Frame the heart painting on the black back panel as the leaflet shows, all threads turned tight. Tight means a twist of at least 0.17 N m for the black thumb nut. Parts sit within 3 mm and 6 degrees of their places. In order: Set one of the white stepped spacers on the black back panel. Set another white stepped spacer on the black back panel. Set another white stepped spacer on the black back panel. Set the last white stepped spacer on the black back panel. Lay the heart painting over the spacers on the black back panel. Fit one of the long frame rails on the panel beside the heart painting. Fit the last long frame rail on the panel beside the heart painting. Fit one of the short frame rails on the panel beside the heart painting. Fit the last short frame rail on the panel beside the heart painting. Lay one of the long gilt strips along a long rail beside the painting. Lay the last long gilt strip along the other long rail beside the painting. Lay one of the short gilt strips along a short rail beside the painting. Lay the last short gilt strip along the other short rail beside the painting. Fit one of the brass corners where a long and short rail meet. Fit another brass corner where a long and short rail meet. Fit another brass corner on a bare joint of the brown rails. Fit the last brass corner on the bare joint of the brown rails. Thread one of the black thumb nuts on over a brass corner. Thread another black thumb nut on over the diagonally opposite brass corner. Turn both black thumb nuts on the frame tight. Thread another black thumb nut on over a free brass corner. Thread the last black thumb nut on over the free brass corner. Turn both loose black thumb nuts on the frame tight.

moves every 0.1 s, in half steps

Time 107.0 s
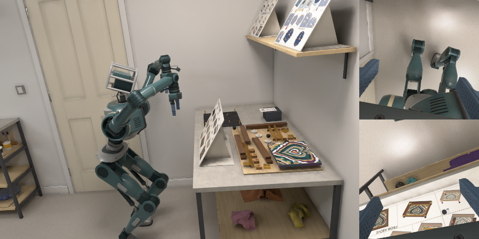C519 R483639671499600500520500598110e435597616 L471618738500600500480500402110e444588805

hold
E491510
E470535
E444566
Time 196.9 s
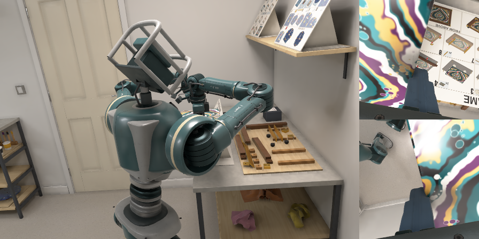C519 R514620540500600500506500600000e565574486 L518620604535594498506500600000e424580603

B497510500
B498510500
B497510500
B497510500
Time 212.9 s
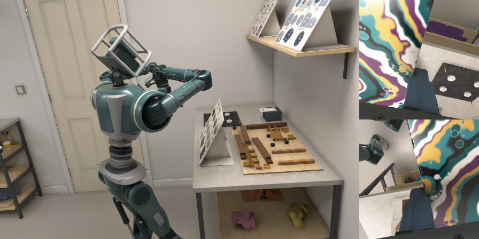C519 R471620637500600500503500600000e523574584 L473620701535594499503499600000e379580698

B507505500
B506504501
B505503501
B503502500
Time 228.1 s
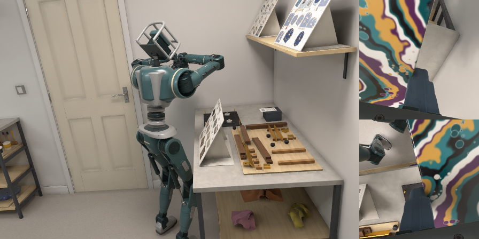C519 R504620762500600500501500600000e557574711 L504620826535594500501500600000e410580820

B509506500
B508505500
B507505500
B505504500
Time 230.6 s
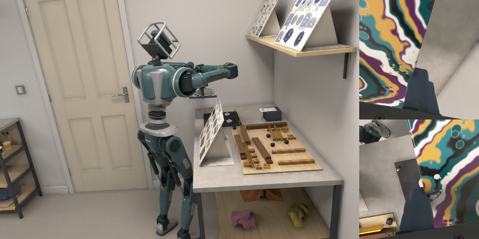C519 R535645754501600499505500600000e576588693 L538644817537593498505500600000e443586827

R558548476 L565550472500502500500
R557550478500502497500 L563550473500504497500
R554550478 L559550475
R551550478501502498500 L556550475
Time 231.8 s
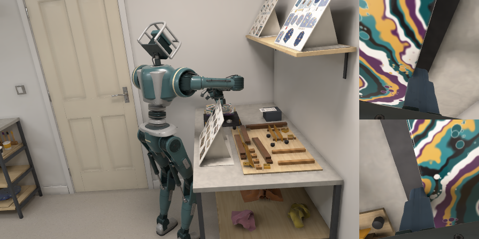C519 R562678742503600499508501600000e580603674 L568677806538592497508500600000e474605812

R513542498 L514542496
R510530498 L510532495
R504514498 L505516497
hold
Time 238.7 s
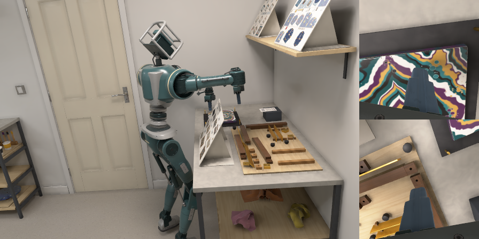C519 R592649711507600496526502596000e576588644 L550678783500600499544501590000e481597814

B492484426
B491483423
B491483421
B491483421
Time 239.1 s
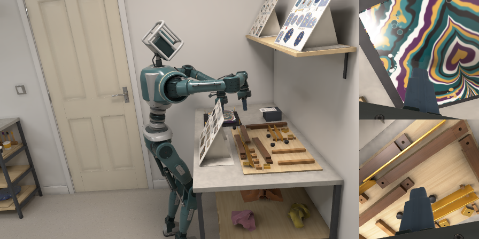C519 R592649672506600494547502588000e562588611 L568678752500600499563501578000e507597798

B492484425
B492485430
B493486437
B494488444
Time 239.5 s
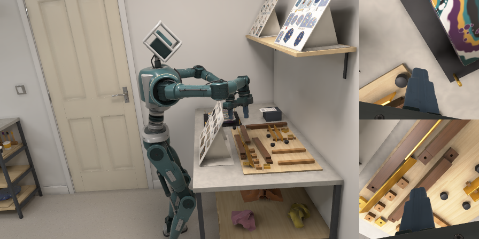C519 R585649638505600493564502577000e542588584 L577678722499600499577501563000e528597778

B495490454
B496493465
B498495478
R500500502500500500500 B499498490
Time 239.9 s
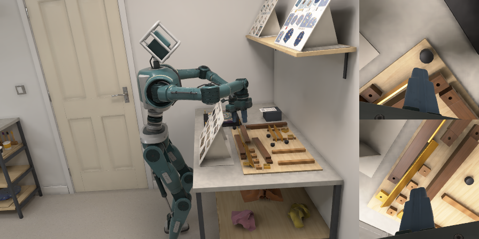C519 R580649624504600493571502571000e530588572 L580678707500600499583501556000e537597766

B500498493
B501496485
R500500498 B502493472
B503490459
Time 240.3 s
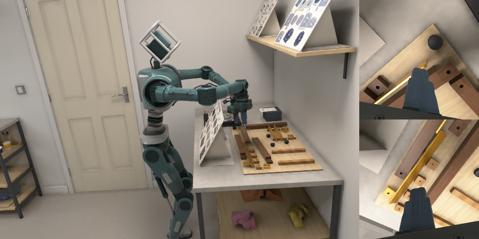C519 R577649615504600493575502566000e526588567 L582678698499600499586501551000e542597761

B503487448
B504485438
B504484432
B504482426
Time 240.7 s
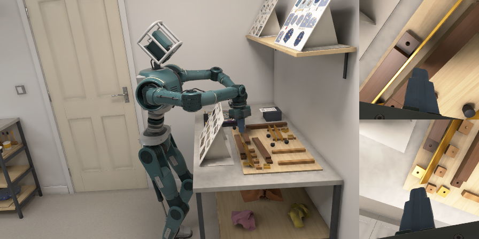C519 R566649587502600492586502551000e507588550 L585678668499600499594501534000e556597738

B504481422
B504481421
B504481422
B504482425
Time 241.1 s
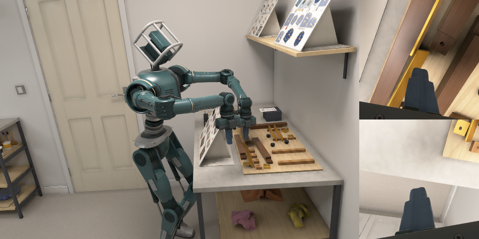C519 R544649555500600492595502530000e478588533 L582678630499600499599501512000e570597705

B504483430
B504485438
B504487446
B503489456
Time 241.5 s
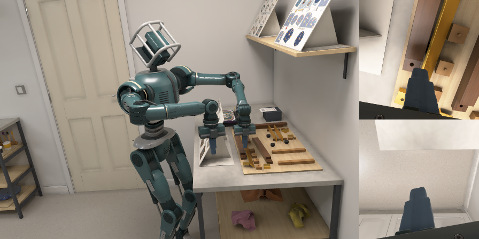C519 R522649535499600492599502513000e453588525 L573678602499600500600501494000e575597676

B502492468
B501495480
hold
hold
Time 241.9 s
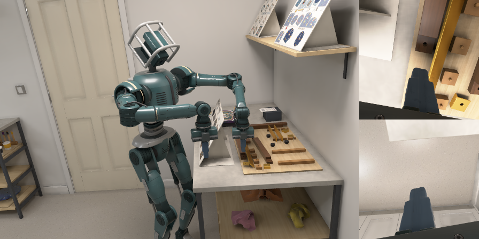C519 R516649530499600492600502508000e443588523 L570678594499600500599501489000e575597666

L501504502 B500500500
L505518503
L507536505500498500500
L507544505
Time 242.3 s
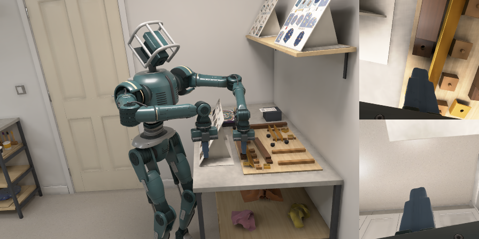C519 R516649530498600492600502508000e443588523 L570683595499600499599501490000e575599666

L505542503
L507530499499500498500
L508518501
L511504501
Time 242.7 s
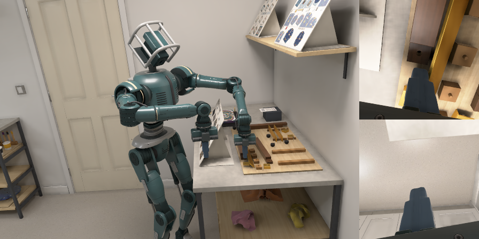C519 R516649530498600492600502508000e443588523 L572689595499600499599501490000e574603665

L513494500
L514490498
L514490498
L514492498
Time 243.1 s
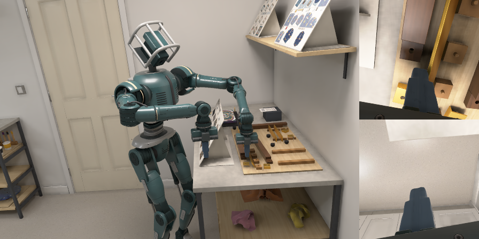C519 R516649530498600492600502508000e443588523 L575687595499600499599501490000e574602665

L514494498
L513496500
L510498499
L509498498
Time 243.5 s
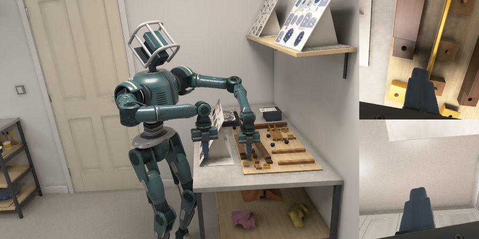C519 R516649530498600492600502508000e443588523 L578686595499600499599501490000e574602665

L507500499
hold
L500500500
L497498500
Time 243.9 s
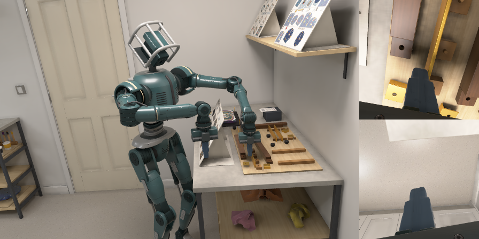C519 R516649530498600492600502508000e443588523 L578686595499600499599501490000e574602665

L494494500
L496486501
L496478501
L498484501
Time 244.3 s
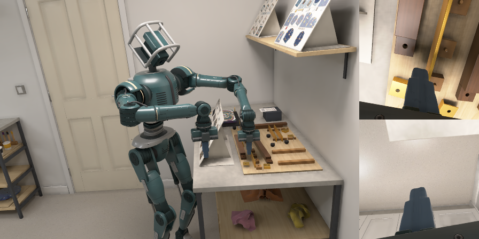C519 R516649530498600492600502508000e443588523 L577683595499600499599500490000e575601666

hold
L500500500
hold
L501498502
L513488512502498499500
L529478531502496499540
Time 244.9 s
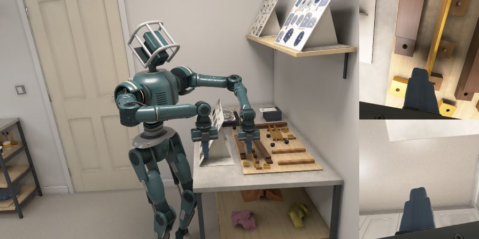C519 R516649530498600492600502508000e443588523 L578682596500600499600500490000e575600667

L552478555500494500540
L570488577498492501540
L579496587500492500533
L575498583500492500500
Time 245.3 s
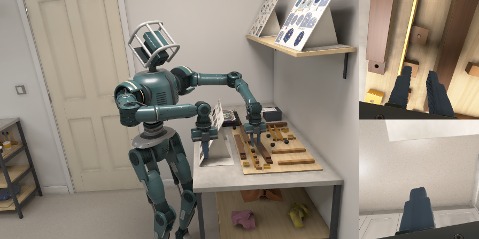C519 R516649530498600492600502508000e443588523 L592679610500600499600500496027e577597680

L560500565500492500500
L540502544
L519502523e500494513
L506500508
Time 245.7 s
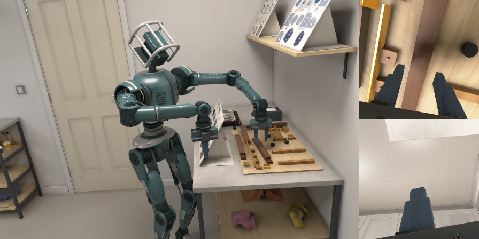C519 R516649530498600492600502508000e443588523 L601679620500600499600500499042e578597688

hold
L500500500
L500502500
L500514500
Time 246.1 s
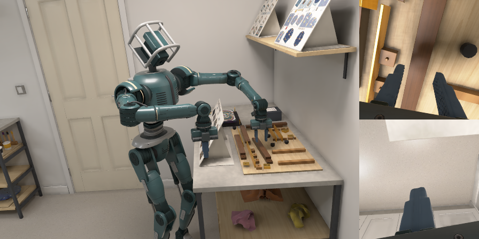C519 R516649530498600492600502508000e443588523 L601679620500600499600500499042e578597688

L500528500
L500534500
L500532500
L502524499
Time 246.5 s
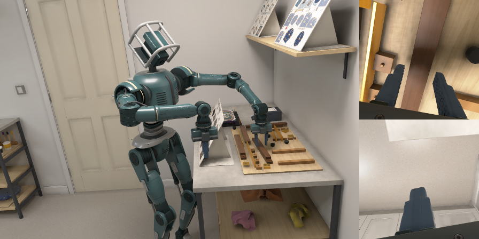C519 R516649530498600492600502508000e443588523 L601686620500600499600500499042e577600686

L500518500
L500510500
L500504500
hold
L500500500500500500477
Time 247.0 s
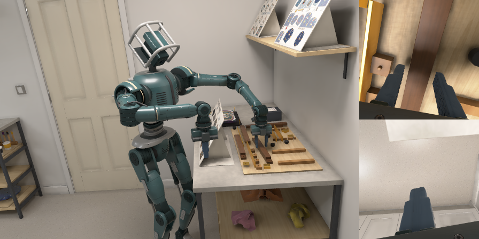C519 R516649530498600492600502508000e443588523 L601688620500600499600500499042e577601686

hold
hold
hold
hold
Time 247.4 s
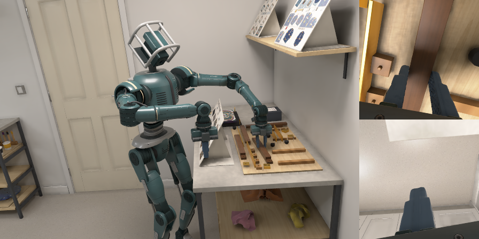C519 R516649530498600492600502508000e443588523 L601688620500600499600500499029e577601686

hold
L501476502
L501452507
L500434531
